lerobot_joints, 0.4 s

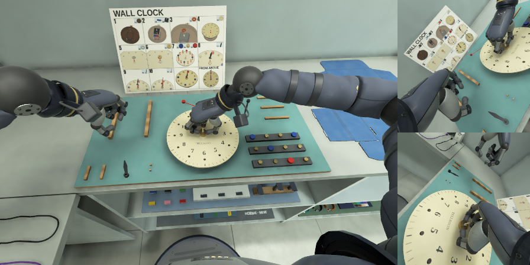R joints 80 46 -90 111 91 -50 -16, 463 -69 48, -1 0 -100, 21 98 0, 10, tips 17 29 106, 18 64 108, 7 44 66, -10 40 59, -21 40 53. L joints 77 62 -71 131 66 -71 42, 455 167 139, 0 0 -100, -88 48 0, 11, tips 17 -29 107, 18 -65 108, 7 -44 74, -10 -41 66, -21 -39 60. Torso joints 675. Camera 123 -10 517, 59 -8 -80, -13 -99 0
{"right_j1.pos": 79.7, "right_j2.pos": 45.5, "right_j3.pos": -90.2, "right_j4.pos": 110.6, "right_j5.pos": 90.7, "right_j6.pos": -49.9, "right_j7.pos": -16.4, "right_grip.pos": 10, "right_thumb_x.pos": 17.0, "right_thumb_y.pos": 29.5, "right_thumb_z.pos": 106.2, "right_index_x.pos": 18.2, "right_index_y.pos": 64.2, "right_index_z.pos": 107.7, "right_middle_x.pos": 6.5, "right_middle_y.pos": 43.9, "right_middle_z.pos": 65.9, "right_ring_x.pos": -9.8, "right_ring_y.pos": 40.1, "right_ring_z.pos": 58.7, "right_little_x.pos": -21.3, "right_little_y.pos": 39.8, "right_little_z.pos": 53.3, "left_j1.pos": 76.6, "left_j2.pos": 61.8, "left_j3.pos": -70.6, "left_j4.pos": 131.1, "left_j5.pos": 66.5, "left_j6.pos": -71.2, "left_j7.pos": 41.5, "left_grip.pos": 11, "left_thumb_x.pos": 17.4, "left_thumb_y.pos": -28.7, "left_thumb_z.pos": 106.6, "left_index_x.pos": 17.7, "left_index_y.pos": -65.1, "left_index_z.pos": 107.6, "left_middle_x.pos": 6.5, "left_middle_y.pos": -43.5, "left_middle_z.pos": 73.9, "left_ring_x.pos": -9.8, "left_ring_y.pos": -40.5, "left_ring_z.pos": 66.0, "left_little_x.pos": -21.2, "left_little_y.pos": -38.9, "left_little_z.pos": 59.6, "t1.pos": 674.7}

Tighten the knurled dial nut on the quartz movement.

{"right_j1.pos": 74.1, "right_j2.pos": 45.7, "right_j3.pos": -86.0, "right_j4.pos": 123.5, "right_j5.pos": 52.4, "right_j6.pos": -61.4, "right_j7.pos": 43.4, "right_grip.pos": 0, "right_thumb_x.pos": 18.0, "right_thumb_y.pos": 37.9, "right_thumb_z.pos": 102.8, "right_index_x.pos": 19.6, "right_index_y.pos": 55.1, "right_index_z.pos": 103.4, "right_middle_x.pos": 6.5, "right_middle_y.pos": 43.9, "right_middle_z.pos": 62.9, "right_ring_x.pos": -9.9, "right_ring_y.pos": 41.0, "right_ring_z.pos": 57.4, "right_little_x.pos": -21.3, "right_little_y.pos": 40.8, "right_little_z.pos": 51.3, "left_j1.pos": 76.7, "left_j2.pos": 61.9, "left_j3.pos": -70.5, "left_j4.pos": 131.2, "left_j5.pos": 66.6, "left_j6.pos": -71.4, "left_j7.pos": 41.5, "left_grip.pos": 11, "left_thumb_x.pos": 18.0, "left_thumb_y.pos": -28.5, "left_thumb_z.pos": 106.6, "left_index_x.pos": 17.7, "left_index_y.pos": -65.3, "left_index_z.pos": 107.7, "left_middle_x.pos": 6.5, "left_middle_y.pos": -43.5, "left_middle_z.pos": 74.0, "left_ring_x.pos": -9.9, "left_ring_y.pos": -40.3, "left_ring_z.pos": 65.6, "left_little_x.pos": -20.9, "left_little_y.pos": -38.8, "left_little_z.pos": 59.7, "t1.pos": 673.9}
